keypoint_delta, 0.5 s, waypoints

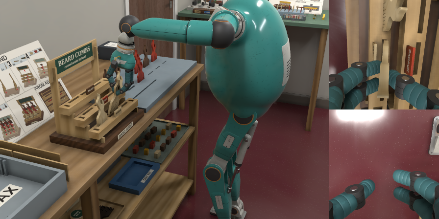R 470 1094 2164, -1 100 2, -38 2 -92, 21, tips 0 -20 146, 12 18 146, -12 18 146. L -171 554 1336, -23 97 2, -90 -22 38, 2, tips 0 10 145, 12 -9 147, -12 -9 146. Base. Camera 1586, 0 43 90, 100 1 0

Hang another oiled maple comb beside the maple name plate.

R500500500501500504498500496t500500500i500500500m500500500 L505508501500499497492498501t500478487i500518491m500516492
